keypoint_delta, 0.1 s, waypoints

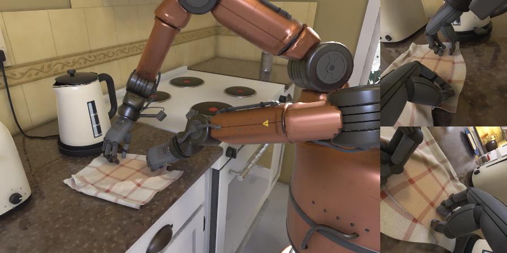R -200 425 678, -9 99 9, -54 3 -84, 16, tips 13 27 103, 18 55 105, 3 57 105, -10 53 102. L -88 429 658, -9 81 57, 98 -3 20, 0, tips 14 -35 104, 14 -45 104, 5 -37 60, -8 -34 54. Camera 1353, 0 43 90, 100 0 0

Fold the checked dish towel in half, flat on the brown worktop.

R498500498497501495502501503t499500501i500498501m500496501r500496500 L501505501502501498502501498t498501501i499497501m500500500r500500500
